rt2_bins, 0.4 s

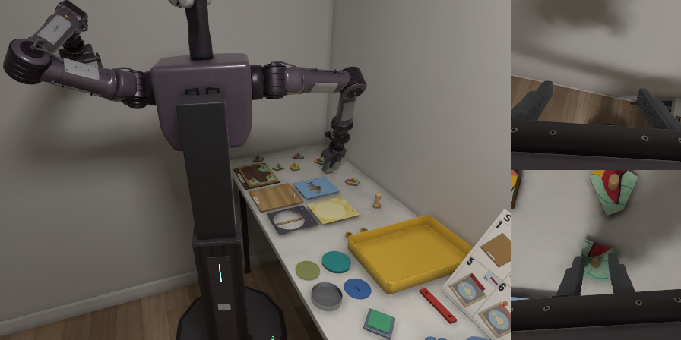R 418 -528 845, 32 15 -94, 42 -91 0, 31. L 333 481 1378, 54 15 -83, 37 -92 7, 110. Base. Camera -1051 -100 1668, 87 -4 -48, -7 -100 -4

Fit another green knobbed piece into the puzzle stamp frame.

0 128 128 128 128 128 128 254 128 128 128 128 128 128 0 128 128 128
